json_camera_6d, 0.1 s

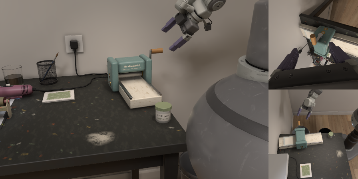R 144 -210 1001, -62 51 59, 23 84 -48, 94. Camera 379, -1 -93 -36
{"arm": {"position": [0.144, -0.210, 1.001], "rotation": [0.749, 0.161, 0.643, 0.234, 0.843, -0.484], "gripper": 0.094}}

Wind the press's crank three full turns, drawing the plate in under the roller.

{"arm": {"position": [0.158, -0.221, 0.986], "rotation": [0.748, 0.163, 0.644, 0.236, 0.841, -0.487], "gripper": 0.094}}
